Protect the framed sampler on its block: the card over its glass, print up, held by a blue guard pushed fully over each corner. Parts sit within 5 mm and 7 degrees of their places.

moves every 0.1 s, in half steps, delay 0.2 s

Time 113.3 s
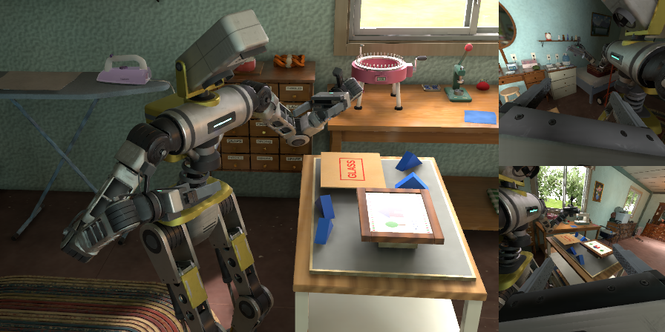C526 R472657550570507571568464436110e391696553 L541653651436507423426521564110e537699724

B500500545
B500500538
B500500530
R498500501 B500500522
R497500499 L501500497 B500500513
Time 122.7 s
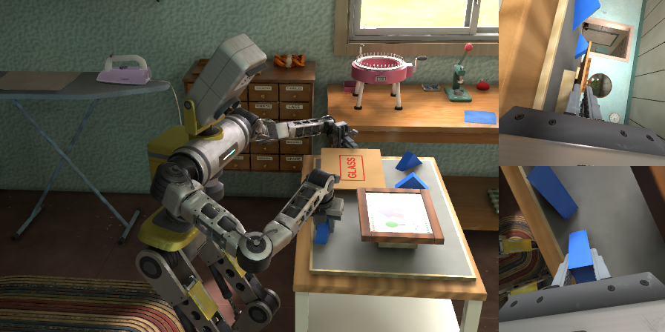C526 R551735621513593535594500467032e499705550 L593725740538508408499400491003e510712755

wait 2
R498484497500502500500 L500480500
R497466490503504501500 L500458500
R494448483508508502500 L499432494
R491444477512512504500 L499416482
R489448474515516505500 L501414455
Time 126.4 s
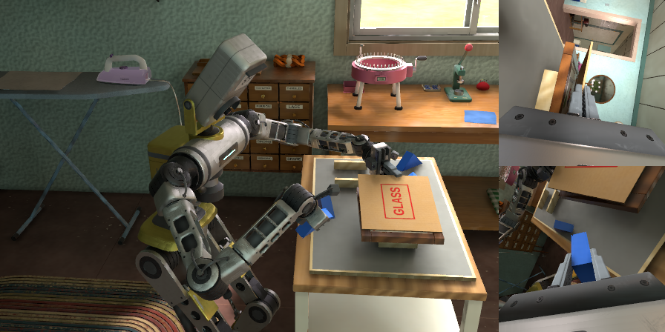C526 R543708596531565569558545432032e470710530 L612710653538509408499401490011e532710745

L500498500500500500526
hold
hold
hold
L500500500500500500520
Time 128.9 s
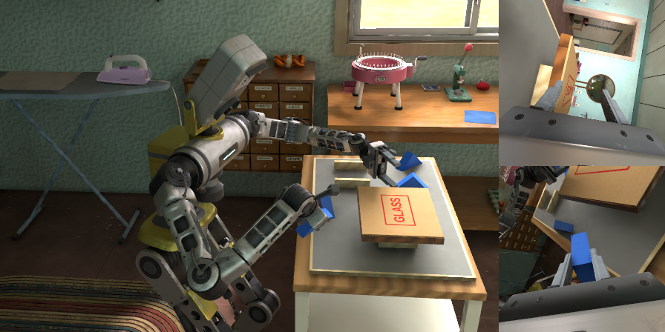C526 R543708596531565569558545432032e470710530 L609707651538509408499401490070e532707746

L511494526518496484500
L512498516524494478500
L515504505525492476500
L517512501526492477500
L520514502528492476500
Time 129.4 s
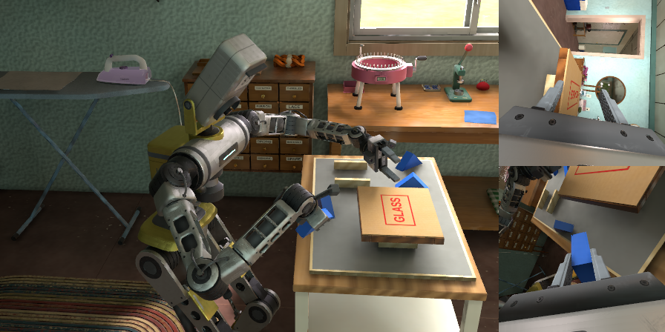C526 R543708596531565569558545432032e470710530 L612706657542517411488404476067e531701750

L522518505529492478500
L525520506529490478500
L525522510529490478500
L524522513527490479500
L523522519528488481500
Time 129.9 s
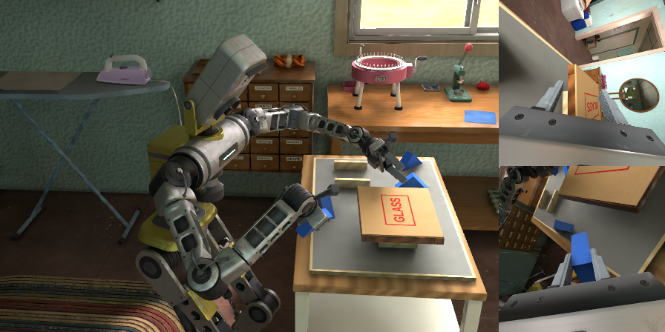C526 R543708596531565569558545432032e470710530 L618711658555529422470420449067e535694750

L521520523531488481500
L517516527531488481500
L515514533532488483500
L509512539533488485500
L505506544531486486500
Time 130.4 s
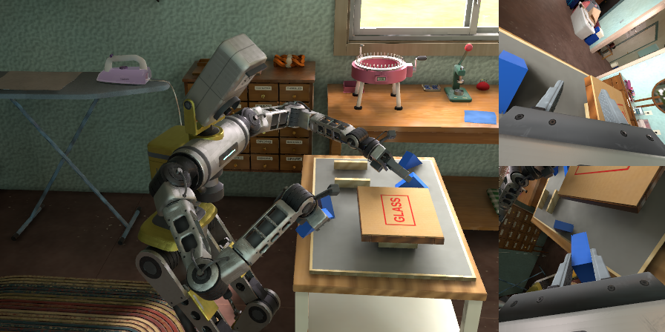C526 R543708596531565569558545432032e470710530 L623716664567537436465440428067e535692750

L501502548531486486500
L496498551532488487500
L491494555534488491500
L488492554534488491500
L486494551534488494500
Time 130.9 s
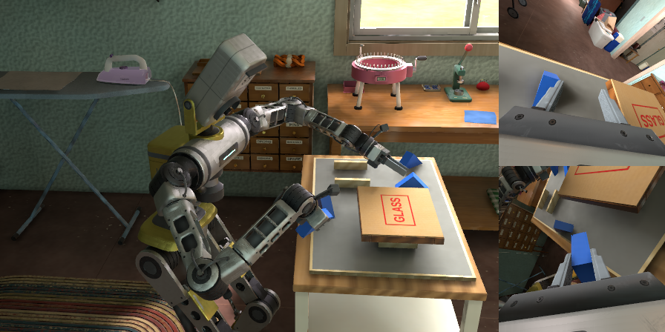C526 R543708596531565569558545432032e470710530 L623717676579544457469468411067e532689753

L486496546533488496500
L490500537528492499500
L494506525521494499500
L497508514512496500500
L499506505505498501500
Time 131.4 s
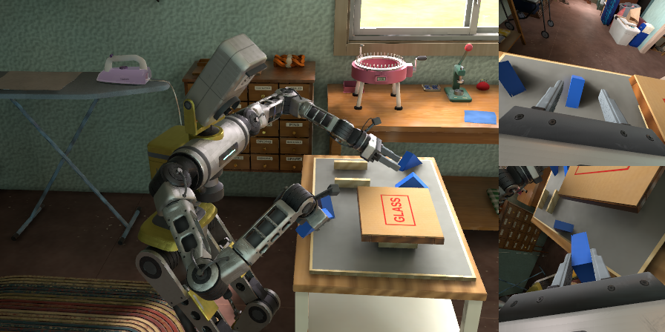C526 R543708596531565569558545432032e470710530 L620716688584550478476496403067e529681756

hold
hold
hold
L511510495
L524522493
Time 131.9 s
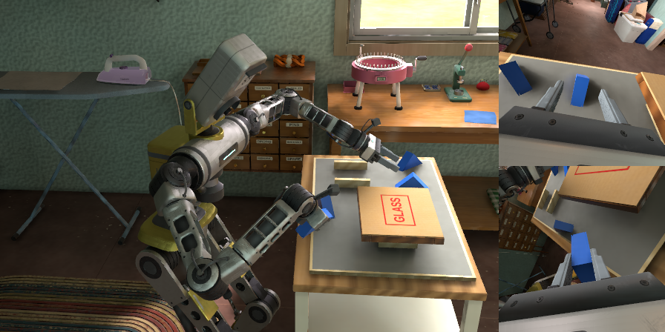C526 R543708596531565569558545432032e470710530 L620717689584551481478500402067e529682756

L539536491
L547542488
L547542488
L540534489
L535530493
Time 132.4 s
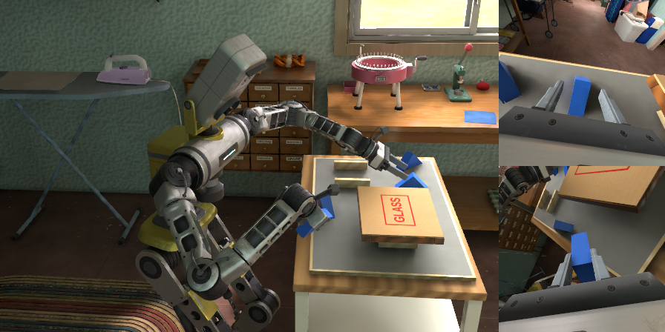C526 R543708596531565569557545432032e470710530 L629725687584551481478500403067e533692751

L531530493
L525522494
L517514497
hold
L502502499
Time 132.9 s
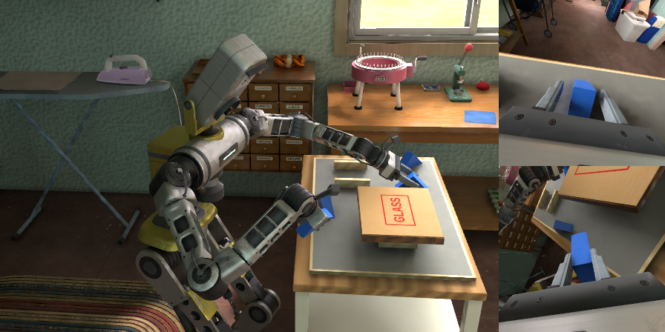C526 R543708596531565569558545432032e470710530 L637732685584551481478500402067e538701745

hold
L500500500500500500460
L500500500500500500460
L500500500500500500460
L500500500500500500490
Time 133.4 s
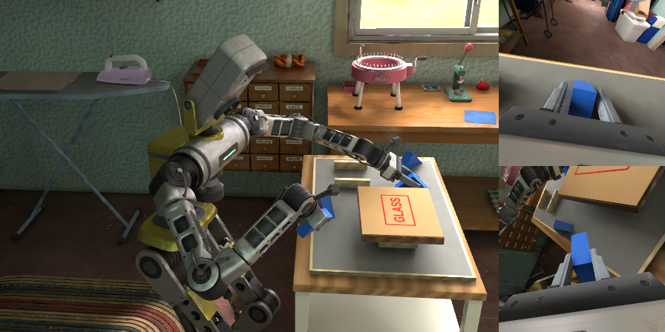C526 R543708596531565569558545432032e470710530 L638733685584551481478500402037e538702744

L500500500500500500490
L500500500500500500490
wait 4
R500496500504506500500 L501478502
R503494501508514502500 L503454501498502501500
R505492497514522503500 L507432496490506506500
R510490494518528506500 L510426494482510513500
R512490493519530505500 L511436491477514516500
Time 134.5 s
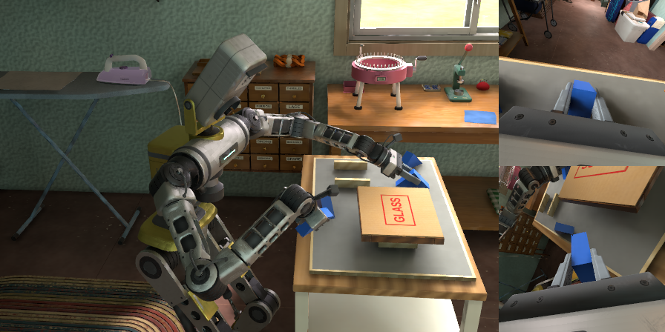C526 R543708596534563570554547430032e469710530 L638728685584551480477499403033e538700744

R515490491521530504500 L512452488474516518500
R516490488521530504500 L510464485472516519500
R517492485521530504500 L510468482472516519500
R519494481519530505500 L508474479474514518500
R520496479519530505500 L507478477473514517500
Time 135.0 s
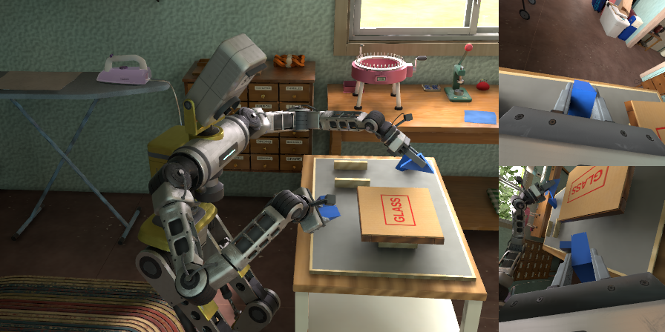C526 R546705594550553569533562429032e463713529 L641713682572557460468476409033e542695743

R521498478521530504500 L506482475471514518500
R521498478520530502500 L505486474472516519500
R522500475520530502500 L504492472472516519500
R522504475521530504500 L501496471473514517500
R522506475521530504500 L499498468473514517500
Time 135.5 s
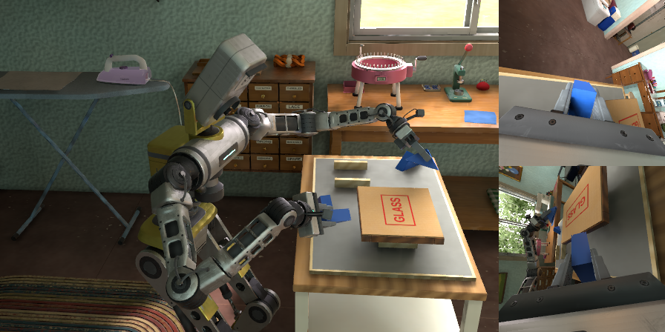C526 R552704588567542561511576435032e457716529 L643707676555554436463448423033e547697736

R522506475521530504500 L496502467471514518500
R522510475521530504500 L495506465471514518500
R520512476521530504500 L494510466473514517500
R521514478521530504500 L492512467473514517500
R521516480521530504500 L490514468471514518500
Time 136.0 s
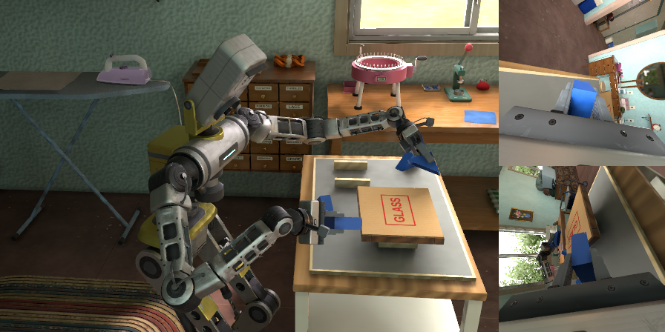C526 R558706582581534548492587451032e454720532 L642707668537542417464424446033e553700726

R518520484521530504500 L490516471471514518500
R516522488520528502500 L489518474474514516500
R515524491515522502500 L486522478479512512500
R514524496511516503500 L487522482485508509500
R509518499508510502500 L491518489490504506500
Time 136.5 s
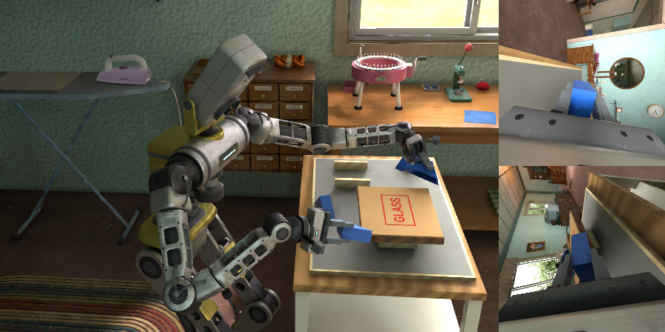C526 R563710577591529531479594473032e453729539 L640711660520523405472408472033e557703715

R504510500 L494510494495502503500
R502504499502502499500 L499504498
hold
hold
hold
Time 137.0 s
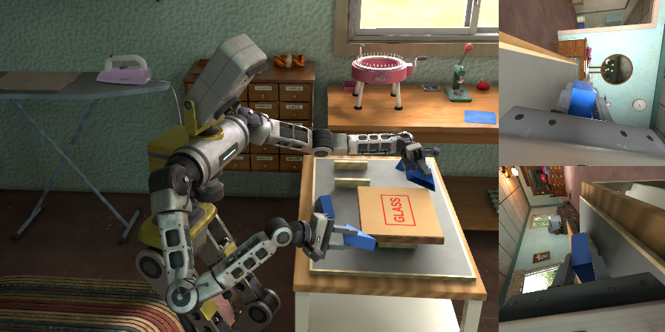C526 R565714576593528525476595481032e454734544 L638715657515516402476405481033e557705712

R505502504 L499502494
R509504506 L497504488
R512508512 L496508482
R513512513 L494510478499500503500
R511512510501500497500 L493512481496500505500
